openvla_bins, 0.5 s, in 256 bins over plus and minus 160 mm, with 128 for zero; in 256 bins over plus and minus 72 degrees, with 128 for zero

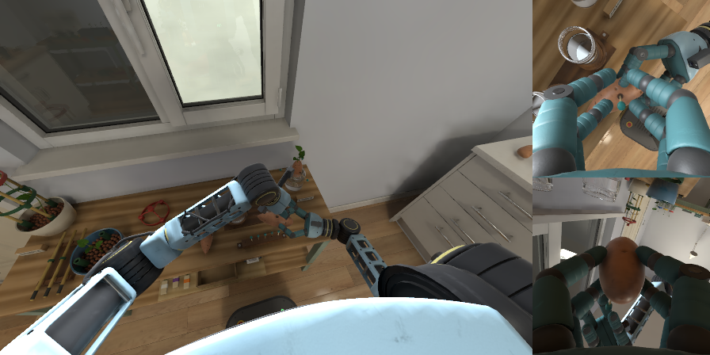R 59 151 627, -98 -14 11, -17 92 -35, 25, tips 19 -21 131, 19 21 131, -19 22 130, -19 -20 130. L 47 84 561, 29 31 90, 74 52 -42, 9, tips 18 13 131, 19 -13 131, -19 -17 131, -19 17 131. Base. Camera 766, 0 -62 -78

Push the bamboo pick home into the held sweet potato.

128 128 128 128 128 128 23 128 128 128 128 128 128 128 128 128 128 128 128 128 128 128 128 128 128 0 128 122 128 128 133 128 128 133 128 128 123 128 128 128 128
